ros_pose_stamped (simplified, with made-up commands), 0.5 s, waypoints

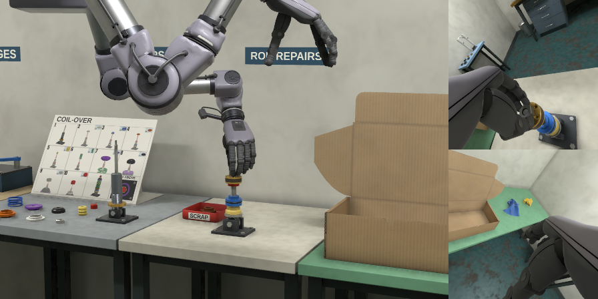R 479 -199 1262, 0 0 -100, 100 0 0, 96, tips 15 -12 123, 26 105 124, 5 106 125, -16 106 122, -40 102 103. L 415 334 955, 2 1 -100, -12 99 1, 18, tips 15 -31 124, 22 -64 125, 5 -63 125, -12 -59 121, -31 -60 109. Base. Camera 182 -1601 1286, 11 98 -14, 99 -11 0
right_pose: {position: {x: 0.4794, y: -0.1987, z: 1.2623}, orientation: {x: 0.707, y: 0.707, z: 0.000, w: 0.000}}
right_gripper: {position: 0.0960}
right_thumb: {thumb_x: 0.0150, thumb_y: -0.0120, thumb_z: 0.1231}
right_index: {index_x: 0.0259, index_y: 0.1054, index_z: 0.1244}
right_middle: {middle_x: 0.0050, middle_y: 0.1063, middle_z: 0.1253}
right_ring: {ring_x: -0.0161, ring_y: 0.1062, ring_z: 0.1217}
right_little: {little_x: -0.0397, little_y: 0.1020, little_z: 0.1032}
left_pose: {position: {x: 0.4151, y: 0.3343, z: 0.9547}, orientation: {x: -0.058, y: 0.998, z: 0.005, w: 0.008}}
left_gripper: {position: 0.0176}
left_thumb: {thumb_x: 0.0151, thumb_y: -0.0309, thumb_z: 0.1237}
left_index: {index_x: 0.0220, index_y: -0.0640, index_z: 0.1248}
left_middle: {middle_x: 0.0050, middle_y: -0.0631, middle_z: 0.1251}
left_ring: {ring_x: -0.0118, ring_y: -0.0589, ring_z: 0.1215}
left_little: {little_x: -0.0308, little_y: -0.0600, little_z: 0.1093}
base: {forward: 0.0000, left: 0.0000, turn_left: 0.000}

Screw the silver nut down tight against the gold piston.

right_pose: {position: {x: 0.4796, y: -0.1990, z: 1.2618}, orientation: {x: 0.707, y: 0.707, z: 0.000, w: 0.000}}
left_pose: {position: {x: 0.4144, y: 0.3331, z: 0.9549}, orientation: {x: -0.008, y: 1.000, z: 0.001, w: 0.000}}
left_gripper: {position: 0.0209}
left_thumb: {thumb_x: 0.0148, thumb_y: -0.0287, thumb_z: 0.1239}
left_index: {index_x: 0.0220, index_y: -0.0651, index_z: 0.1248}
left_middle: {middle_x: 0.0050, middle_y: -0.0652, middle_z: 0.1253}
left_ring: {ring_x: -0.0118, ring_y: -0.0604, ring_z: 0.1215}
left_little: {little_x: -0.0308, little_y: -0.0615, little_z: 0.1093}
base: {forward: -0.0001, left: 0.0002, turn_left: 0.000}
